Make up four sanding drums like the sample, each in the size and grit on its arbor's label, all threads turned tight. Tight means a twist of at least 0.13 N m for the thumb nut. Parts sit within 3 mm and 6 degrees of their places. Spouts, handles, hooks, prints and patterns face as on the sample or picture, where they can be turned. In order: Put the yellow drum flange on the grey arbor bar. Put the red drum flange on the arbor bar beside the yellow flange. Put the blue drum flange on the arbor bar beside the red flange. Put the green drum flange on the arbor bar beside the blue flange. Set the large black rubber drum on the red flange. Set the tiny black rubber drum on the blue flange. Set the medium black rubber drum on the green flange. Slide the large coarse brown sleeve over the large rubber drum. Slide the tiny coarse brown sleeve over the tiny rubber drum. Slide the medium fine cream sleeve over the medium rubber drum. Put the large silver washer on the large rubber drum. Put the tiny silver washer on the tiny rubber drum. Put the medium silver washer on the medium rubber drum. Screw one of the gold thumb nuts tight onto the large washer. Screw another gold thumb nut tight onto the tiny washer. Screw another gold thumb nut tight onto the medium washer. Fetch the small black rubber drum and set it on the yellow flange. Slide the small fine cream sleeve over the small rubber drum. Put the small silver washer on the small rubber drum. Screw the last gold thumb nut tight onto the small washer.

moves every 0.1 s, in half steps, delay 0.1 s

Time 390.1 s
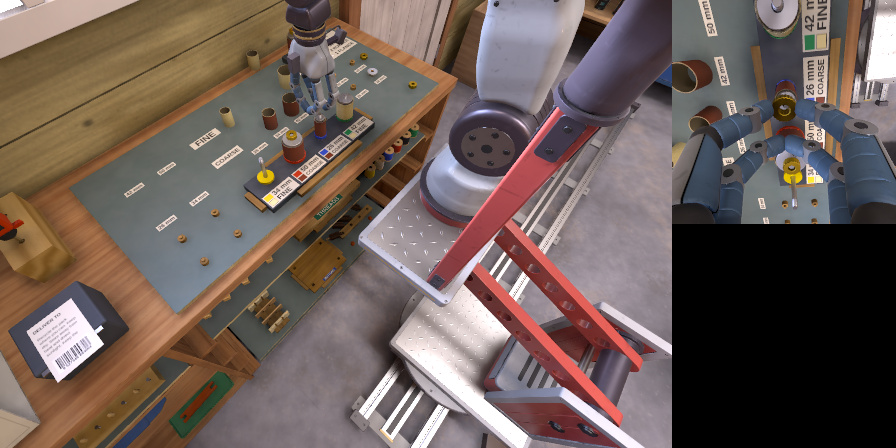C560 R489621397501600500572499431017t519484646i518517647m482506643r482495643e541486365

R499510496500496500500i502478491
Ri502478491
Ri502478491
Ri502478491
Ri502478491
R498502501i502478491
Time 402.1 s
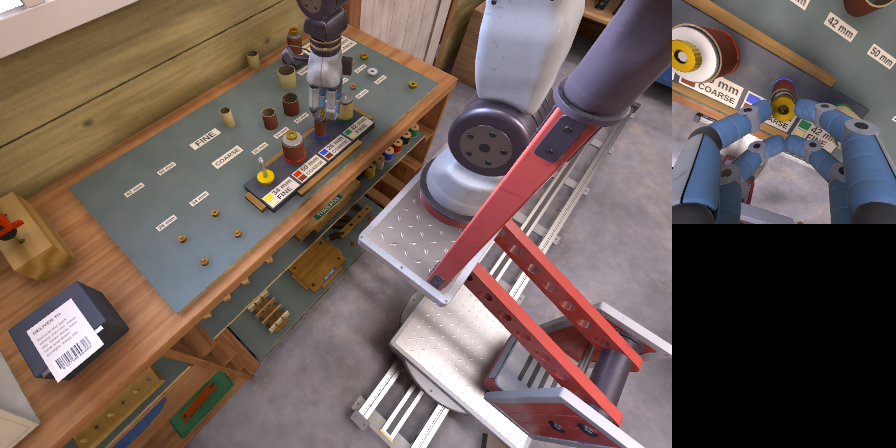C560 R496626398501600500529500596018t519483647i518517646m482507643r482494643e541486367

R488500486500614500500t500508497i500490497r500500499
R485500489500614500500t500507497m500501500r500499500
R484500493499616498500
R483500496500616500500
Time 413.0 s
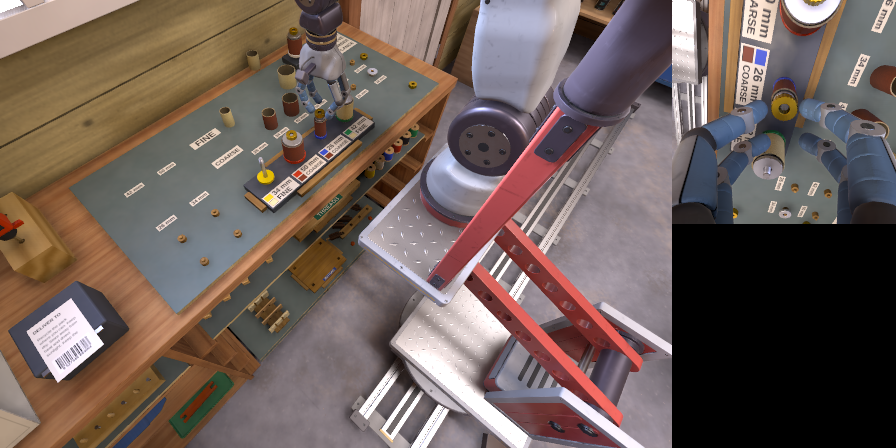C560 R494626404501600499406501535028t518478647i518522647m482522646r482478646e538488370

R482500500500386500500
R482500497500388500500
R484500493500388500500
R487500490500386500500
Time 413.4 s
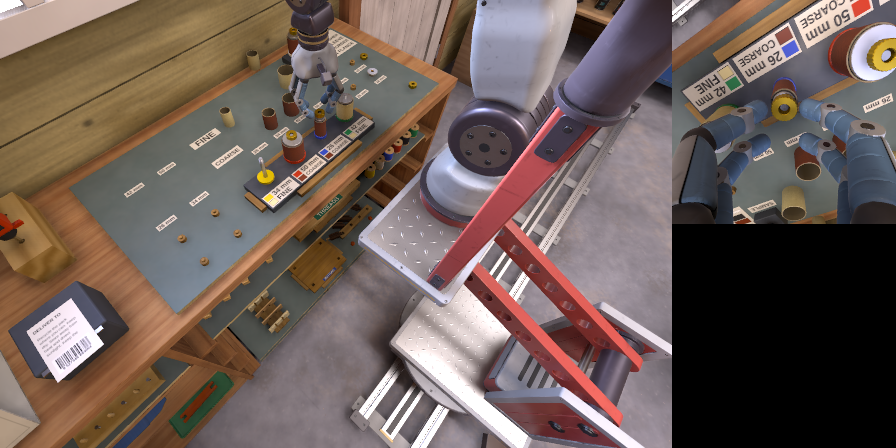C560 R490626404501600499411501455028t518478647i518522647m482522646r482478646e536488370

R488500486500386500500
R490500485498386501500
R494500484498386501500
R499500483500388500500
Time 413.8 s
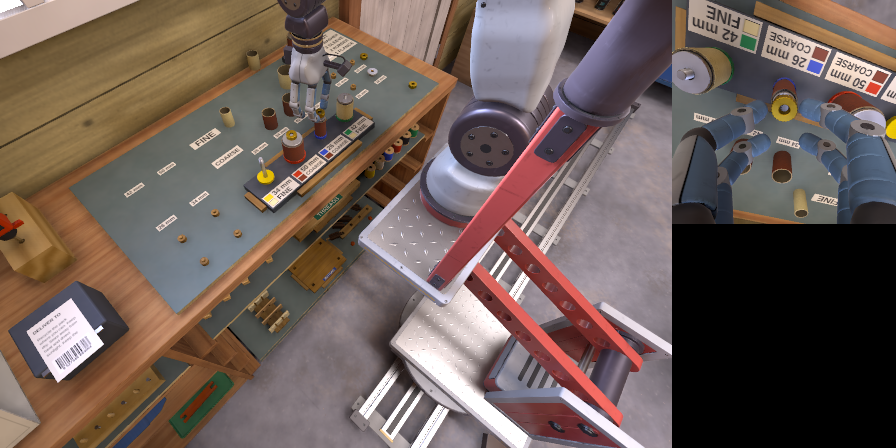C560 R487626401501600499474499403028t518478647i518522647m482522646r482478646e535489370

R500500482500388500500
R504500483500386500500
R508500485500386500500
R508500488500412500500
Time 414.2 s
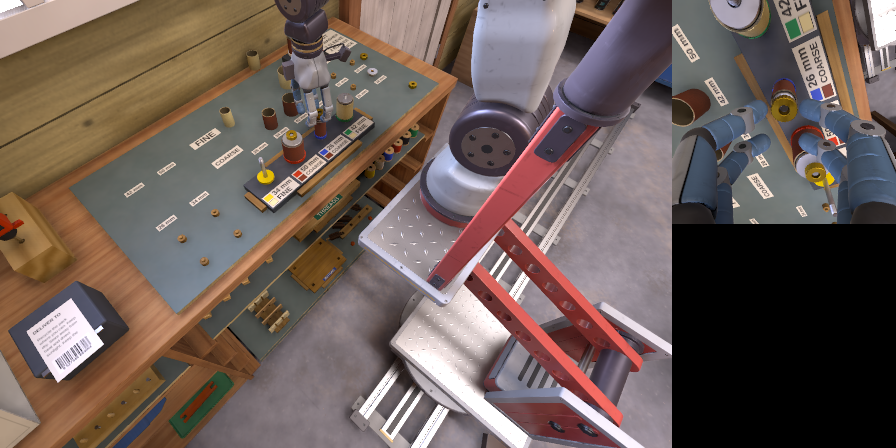C560 R488626397501600500554499416028t518478647i518522647m482522646r482478646e535488368

R503500495500456500500
R502500499
hold
hold
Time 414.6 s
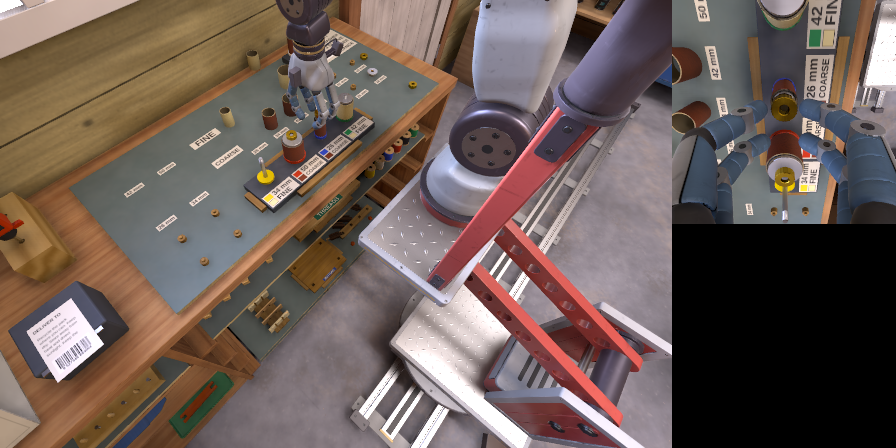C560 R489626396501600500576499435028t518478647i518522647m482522646r482478646e536488367

R500500500500506500500t500504500i500496500m500497500r500503500
R498500501500512500500t500505500i500495500m500496500r500504500
R498500501500514500500t500505500i500495500m500496500r500504500
R497500503500520500500t500504500i500495500m500496500r500504500
R495500507500554500500t500502499i500498499m500499500r500501500
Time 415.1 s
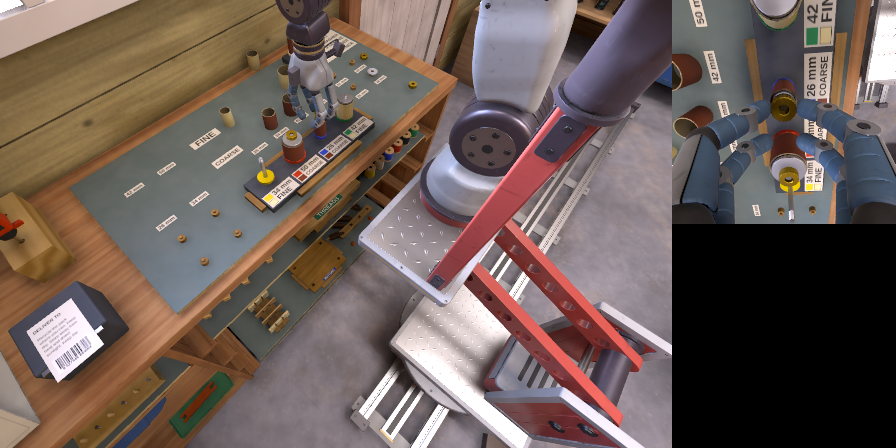C560 R489626396501600500572499430022t518481647i518519647m482519646r482481646e536488367

R493500514500592500500t500507498i500490497m500493498r500507498
R494500518500612500500t500512495i500483493m500486495r500513495
R497500518500614500500t500514494i500479491m500482492r500517492
R500500518500614500500m500487494r500512494
